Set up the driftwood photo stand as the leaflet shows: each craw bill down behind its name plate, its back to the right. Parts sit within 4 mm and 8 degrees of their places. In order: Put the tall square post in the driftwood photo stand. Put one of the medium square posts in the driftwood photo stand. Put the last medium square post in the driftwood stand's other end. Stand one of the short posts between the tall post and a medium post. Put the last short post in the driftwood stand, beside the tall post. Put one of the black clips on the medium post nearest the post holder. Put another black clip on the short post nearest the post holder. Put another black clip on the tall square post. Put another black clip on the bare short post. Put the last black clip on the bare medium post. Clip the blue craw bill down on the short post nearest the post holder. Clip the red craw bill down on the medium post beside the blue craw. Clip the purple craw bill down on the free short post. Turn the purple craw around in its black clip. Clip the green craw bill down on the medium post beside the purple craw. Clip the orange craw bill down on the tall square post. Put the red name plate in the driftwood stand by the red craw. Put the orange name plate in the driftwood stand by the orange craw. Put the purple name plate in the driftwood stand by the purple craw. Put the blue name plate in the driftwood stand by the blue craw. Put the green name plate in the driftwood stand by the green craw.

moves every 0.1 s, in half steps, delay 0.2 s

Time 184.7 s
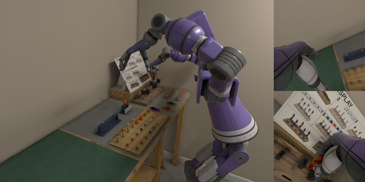C523 R541627654507599514411500546016t515531624i524562626m506562626r490540559e633594640 L498564464500600500598500478096t515512623i521394624m504394625r487393622e574544412

R562508589496498500500e542524484
R536518600496498500500r500501499e513510495
R513520604497498502500
R495524589497498502500
R486526574
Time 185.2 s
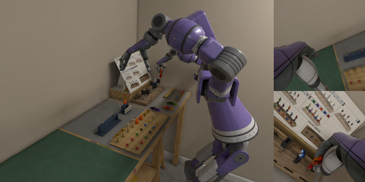C523 R554629674506599510410501544016t515531624i524561626m506562625r490542557e642600637 L498564464500600500598500478096t515512623i521394624m504394625r487393622e574543412

R486524543
R492522518501500502500
R498516504t502512497r500501499
R498506501
hold
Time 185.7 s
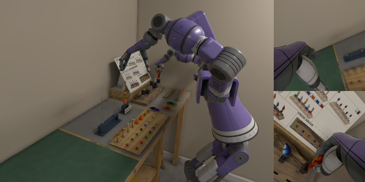C523 R552635687505600509410501543016t515531624i524561626m506562625r490542556e637597639 L498564464500600500598500478096t515512623i521394624m504394625r487393622e574543412

hold
hold
hold
hold
hold
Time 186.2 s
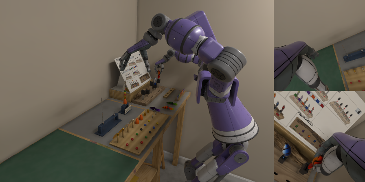C523 R552635688504600509410500543016t515531624i524561626m506562625r490543555e637597639 L498564464500600500598500478096t515512623i521394624m504394625r487393622e574543412

hold
R502502499
R502506496500502500500
R502510496501504502500
R502512499
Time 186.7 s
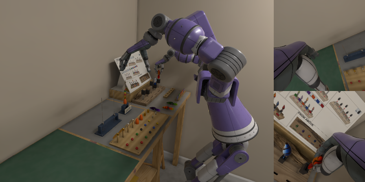C523 R552636687505600509410500544016t515531624i524561626m506562625r490543555e637597639 L498564464500600500598500478096t515512623i521394624m504394625r487393622e574543412

R501512502
R501512502497500499500
R502512503496500500500
R503512505493500504500
R504510507491500505500
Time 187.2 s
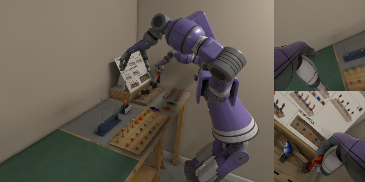C523 R553639687504600508411500545016t515531624i524561626m506562625r490543555e638597638 L498564464500600500598500478096t515512623i521394624m504394625r487393622e574543412

R504510507491500505500
R503508505493500504500
R502506503
hold
hold
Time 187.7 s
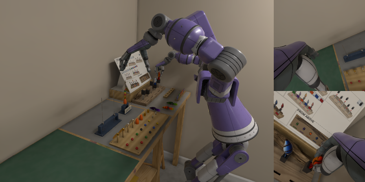C523 R553641688500600502411499545016t515531624i524561626m506562625r490543555e638598638 L498564464500600500598500478096t515512623i521394624m504394625r487393622e574543412

hold
hold
hold
Rt501509497i499495498m500496498
Rt500503499i500498499m500499499
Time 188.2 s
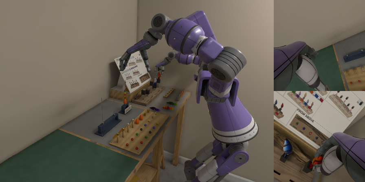C523 R553641689500600502411499545016t515531624i524561626m506562625r490543555e638598638 L498564464500600500598500478096t515512623i521394624m504394625r487393622e574543412

Rt500499500i500501500m500501500
Rt500499500i500502500m500501500
Rt500499500i500502500m500502500
Rt500498500i500502500m500503500
Rt500495500i500506500m500505500r500499502
